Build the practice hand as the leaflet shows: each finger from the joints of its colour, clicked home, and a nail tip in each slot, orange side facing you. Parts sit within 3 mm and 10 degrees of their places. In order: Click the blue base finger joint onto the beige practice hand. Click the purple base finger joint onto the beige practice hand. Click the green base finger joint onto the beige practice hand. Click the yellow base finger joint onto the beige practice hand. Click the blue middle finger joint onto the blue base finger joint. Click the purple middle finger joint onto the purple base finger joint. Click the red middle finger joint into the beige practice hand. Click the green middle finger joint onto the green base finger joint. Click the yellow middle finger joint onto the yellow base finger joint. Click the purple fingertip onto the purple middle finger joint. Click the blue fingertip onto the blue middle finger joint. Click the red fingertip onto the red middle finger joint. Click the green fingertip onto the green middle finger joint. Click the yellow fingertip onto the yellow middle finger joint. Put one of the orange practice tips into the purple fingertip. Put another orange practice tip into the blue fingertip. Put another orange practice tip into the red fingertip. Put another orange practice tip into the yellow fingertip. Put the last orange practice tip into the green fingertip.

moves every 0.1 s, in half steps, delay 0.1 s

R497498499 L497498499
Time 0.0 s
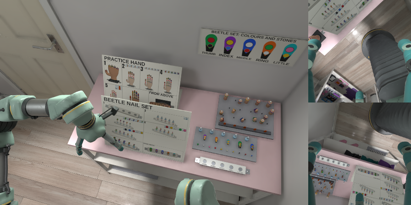C560 R510691264500600500410500543142t500418647i571541647m429541647e534631197 L436688321500600500590500457142t500582647i571459647m429459647e367645323

B501499502
B502496509
B504493518
B506489528
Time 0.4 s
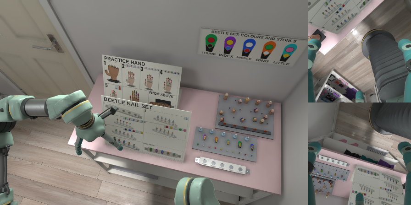C560 R510690265500600500409500542142t500418647i571541647m429541647e535631199 L435688321500600500591500458142t500582647i571459647m429459647e367645323

B508485536
B511482545
B513479553
B515476560
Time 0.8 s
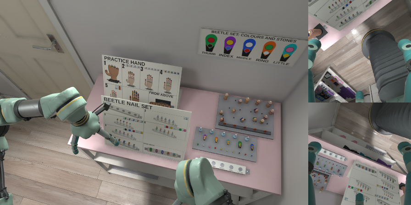C560 R511691277500600500405500531142t500418647i571541647m429541647e542631212 L430688324500600500595500469142t500582647i571459647m429459647e363645319

B516474566
B518472572
B519470577
B520469581
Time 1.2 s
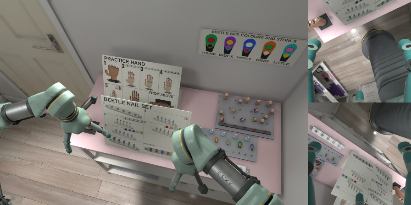C560 R509691297500600500401500512142t500418647i571541647m429541647e552631238 L420688328500600500599500488142t500582647i571459647m429459647e356645310

B521468584
B521467586
B521466586
B521467586
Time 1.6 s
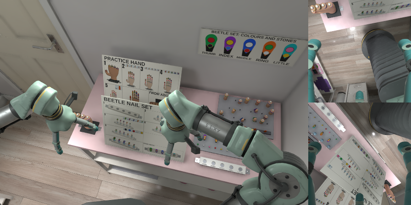C560 R501691321500600500401500488142t500418647i571541647m429541647e557631273 L408688329500600500599500512142t500582647i571459647m429459647e349645296

B522467585
B521468582
B520469579
B518471574
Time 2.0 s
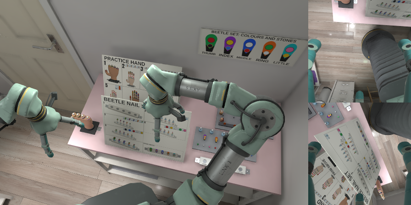C560 R488691342500600500406500465142t500418647i571541647m429541647e553631310 L395688328500600500594500535142t500582647i571459647m429459647e346645282

B517473569
B515475563
B513478556
B511481549
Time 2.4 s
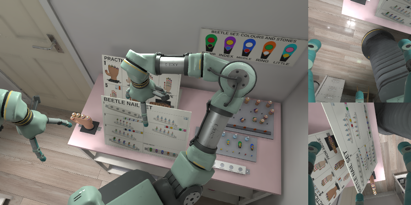C560 R474691357500600500415500447142t500418647i571541647m429541647e544630338 L386688325500600500585500553142t500582647i571459647m429459647e346645269

B510484540
B508487532
B505491522
B503495513
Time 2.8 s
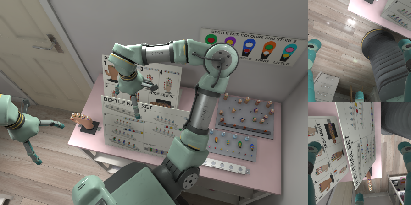C560 R464691364500600500421500438142t500418647i571541647m429541647e535630354 L380688322500600500579500562142t500582647i571459647m429459647e348645262

hold
hold
hold
hold
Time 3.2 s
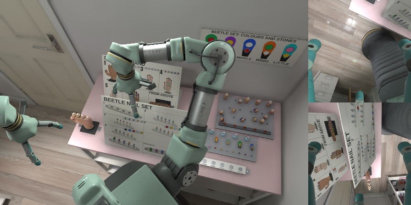C560 R463690364500600500422500437142t500418647i571541647m429541647e533630357 L380688321500600500578500563142t500582647i571459647m429459647e348645260

hold
hold
E487501
E461502
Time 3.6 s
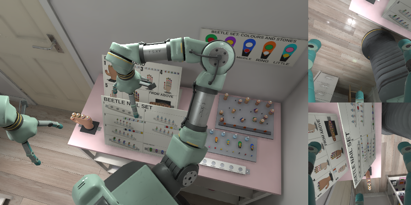C560 R463691365500600500422500437142t500418647i571541647m429541647e533631357 L380688322500600500578500563142t500582647i571459647m429459647e348645261

E426503
E393504
E370506
E361506
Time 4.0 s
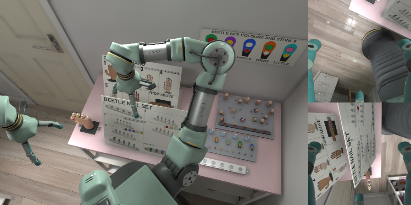C560 R463691364500600500422500437142t500418647i571541647m429541647e533631357 L380688322500600500578500563142t500582647i571459647m429459647e348645261

E367506
E388505
E421504
hold
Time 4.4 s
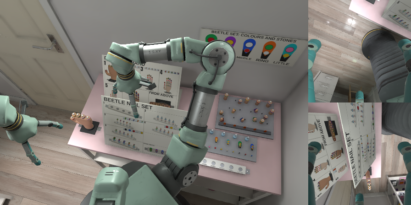C560 R463691364500600500422500437142t500418647i571541647m429541647e533631357 L380688322500600500578500563142t500582647i571459647m429459647e348645261

hold
hold
hold
hold
hold
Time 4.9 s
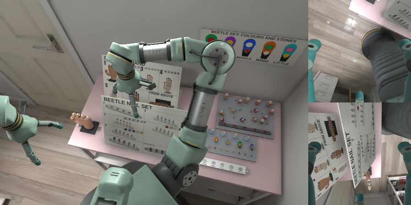C560 R463691364500600500422500437142t500418647i571541647m429541647e533631357 L380688322500600500578500563142t500582647i571459647m429459647e348645261

hold
R520498497500502500500t500508500i493496500m507496500
R542498497500506500500t500512500i490494500m510494500
R579502498500512500500t500511500i491495500m510495500
R609510499500516500500t500508499i491495499m509495499
R634524501500520500500t500506500i491495500m509495500
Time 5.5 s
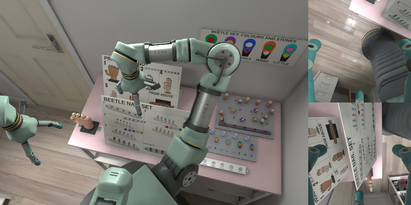C560 R469691364500600500420500440125t500429647i561535647m439535647e539633356 L379688322500600500578500563142t500582647i571459647m429459647e348645261

R644536502500522500500t500505500i491495500m509494500e626600480
R648548503502522498500t500506500i490494500m510494500e624624480
R640552502502520498500t500507500i491494500m509495500e609648487
R605542500500516498500t500508500i496498500m504498500e574626492
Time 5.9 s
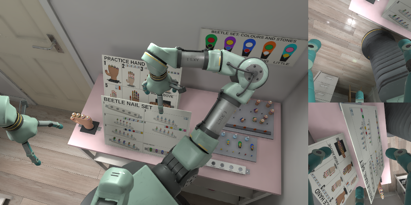C560 R492696365499600500414499450103t500437647i550529647m450529647e561648352 L380688321500600500578500563142t500582647i571459647m429459647e348645261

R564528498500510498500t500508500i497498500m503498500
R538516496499506496500t500502500i499500500m501499500
R528510496501506496500t500503500i489494499m511494499
R528508496t500501500i499499500m501499500
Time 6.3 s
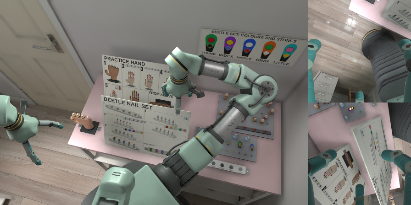C560 R507703365499600500410499456089t500446647i545526647m455526647e572667351 L380688322500600500578500563142t500582647i571459647m429459647e348645261

R530508497500504498500t500504500
R530508499500504498500i504502500
R530510497500506500500
R528508498m499501500
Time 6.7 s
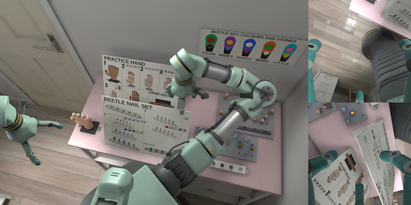C560 R511704365500600500409500458084t500449647i543525647m457524647e574674351 L380688322500600500578500563142t500582647i571459647m429459647e348645261

R526508496500504500500
R534512497502504498500
R556522497502508498500e548468422
R577530498500512498500e562456391
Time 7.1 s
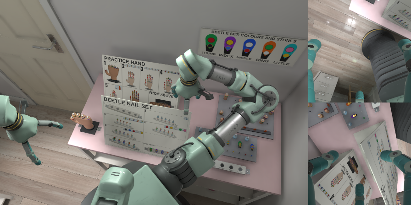C560 R516706366500600500408500461085t500449647i544525647m456525647e577677347 L380688322500600500578500563142t500582647i571459647m429459647e348645261

R595536497500516500500e562462377
R613544498500518500500
R630552500500520500500
R640556500500522500500
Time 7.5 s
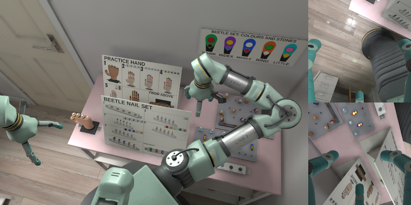C560 R531712366500600500405500468085t500449647i544525647m456525647e587671328 L380688321500600500578500563142t500582647i571459647m429459647e348645261

R644558500500522500500
R646558499502522500500e520510408
R646558501502522498500e515516427
R646558501502522498500
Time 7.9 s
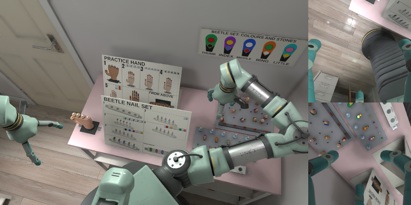C560 R555723366499600499402499481085t500449647i544525647m456525647e593670307 L380688322500600500578500563142t500582647i571459647m429459647e348645261

R646558501502522498500
R646556499502522498500
R644556500500522498500
R638554501500522498500e504524497
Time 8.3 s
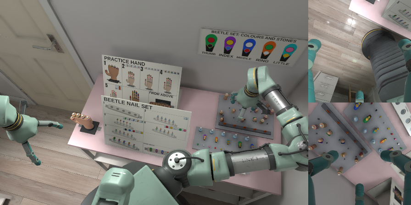C560 R580733367499600500400499494085t500449647i544525647m456525647e594673298 L380688322500600500578500563142t500582647i571459647m429459647e348645261

R626550500500520498500e505532503
R599538501502516498500e504526510
R569524501502510498500
R536512500
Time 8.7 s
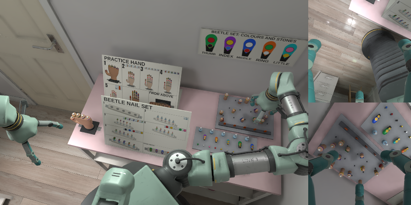C560 R602742367499600500400499506085t500449647i544525647m456525647e595678297 L380688322500600500578500563142t500582647i571459647m429459647e348645261

hold
hold
R500496498
hold
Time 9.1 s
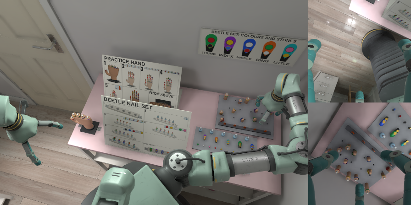C560 R607744367500600500400500508085t500449647i544525647m456525647e595678298 L380688322500600500578500563142t500582647i571459647m429459647e348645261

R502498500t500505500i495498500m504498500
R507504505t500512500i489494500m510494500
R512510514502500498500t500512500m510494500
R518518524503500495500t500512500i490494500m510494500
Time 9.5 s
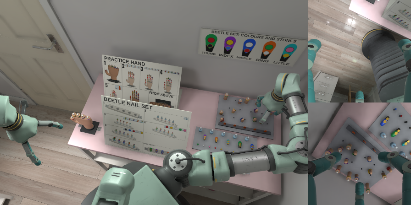C560 R607745368500600500400500508071t500457647i537522647m462522647e595678299 L380688322500600500578500563142t500582647i571459647m429459647e348645261

R523524531505500493500t500512500i490494500m511494500
R531532540507500493500t500513500i490494500m511494500
R536538547509500491500t500508500i490494500m511494500
R541544554509500491500t500506500i495497500m505497500
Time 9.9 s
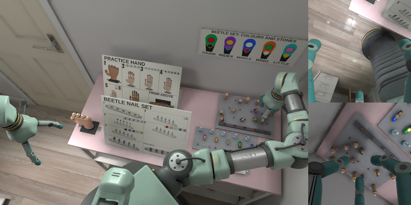C560 R612750374503600503400503508042t500473647i526515647m475515647e595681303 L380688322500600500578500563142t500582647i571459647m429459647e348645261

R544546560510500488500i496497500m504498500e493542556
R546546562510500488500t500508498i492496497m508495497e491544560
R546546562510500488500t500501499i499500499m502499499
R544544558510500488500t500499500i500500501
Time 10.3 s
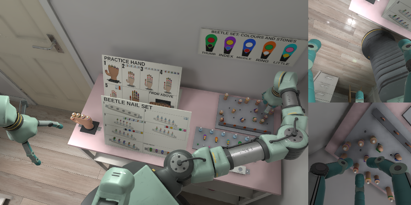C560 R619758385509599508401509508026t500479646i518511645m482510646e594687312 L380688322500600500578500563142t500582647i571459647m429459647e348645261

R541542554509500491500m497501501
R536536547509500491500i501500501
R529530540507500493500
R523524531505500493500
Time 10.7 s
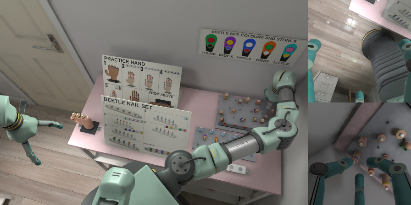C560 R626766394514598512401513508030t500477646i520511647m480511646e591693322 L380688322500600500578500563142t500582647i571459647m429459647e348645261

R518516522503500495500
R512508512
hold
hold
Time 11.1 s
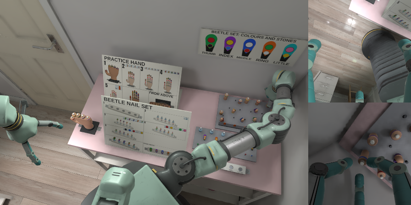C560 R630769399517598514402516508030t500477646i520511647m480511646e588696329 L380688322500600500578500563142t500582647i571459647m429459647e348645261

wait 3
R497494496
R497494494
hold
R499494494
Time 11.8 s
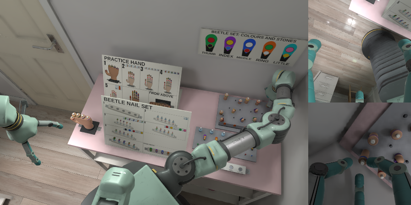C560 R629769399517598514402516508030t500477646i520511647m480511646e588696329 L380688322500600500578500563142t500582647i571459647m429459647e348645261

hold
hold
hold
R497504494
R497512492502498498500
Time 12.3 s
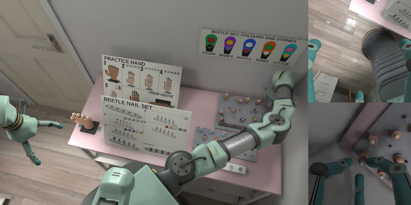C560 R630769398517598514402516509030t500477646i520511647m480511646e588696328 L380688322500600500578500563142t500582647i571459647m429459647e348645261

R497522492
R497524496
R498526498
R500522498
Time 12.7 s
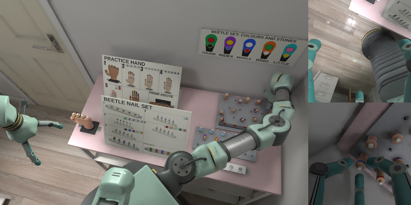C560 R629773398518597515402517508030t500477646i520511647m480511646e589697327 L380688322500600500578500563142t500582647i571459647m429459647e348645261

R500514498
hold
hold
hold
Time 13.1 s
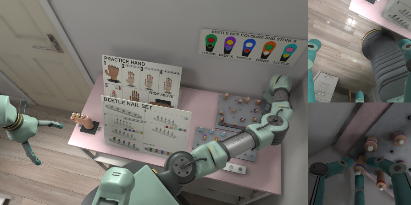C560 R629776398518597515402517508030t500477646i520511647m480511646e588699328 L380688322500600500578500563142t500582647i571459647m429459647e348645261

Rt500504500i496498500m503499500
Rt500505500i495497500m504498500
Rt500505500i495497500m504498500
Rt500505500i495497500m504498500
Rt500505500i495497500m504498500
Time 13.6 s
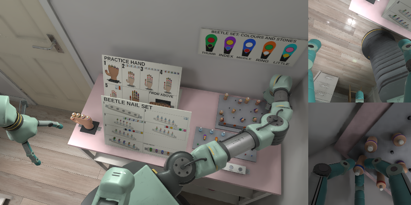C560 R629776398518597515402517508020t500482647i516509647m484509646e588699328 L380688322500600500578500563142t500582647i571459647m429459647e348645261

Rt500503500i499500499m504498500
Rt500501499i497498498m501499499
Rt500511494i485491491m513492492
Rt500518490i476486484m522487485
